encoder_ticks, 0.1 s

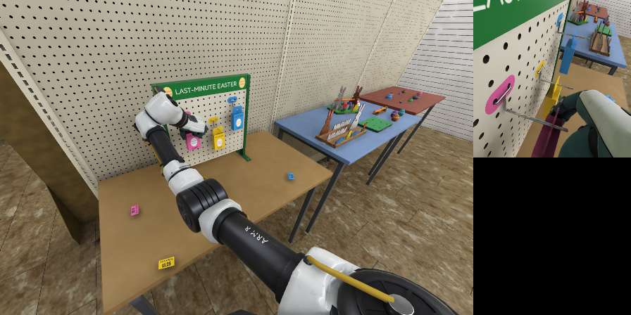R joints 70 -8 47 -44 -92 95, 713 -258 1077, 43 -1 -90, 0 -100 1, 51, tips 15 13 124, 23 79 125, 6 79 125, -10 42 56, -22 42 51. Torso joints 324. Base. Head -34 34. Camera 92 -52 1438, 65 -46 -60, -56 -83 3
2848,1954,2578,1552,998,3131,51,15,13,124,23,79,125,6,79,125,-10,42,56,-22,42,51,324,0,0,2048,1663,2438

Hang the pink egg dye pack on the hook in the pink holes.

2895,1960,2475,1561,1042,3171,37,16,25,123,23,73,125,6,73,124,-10,42,56,-22,42,51,324,0,0,2048,1663,2438
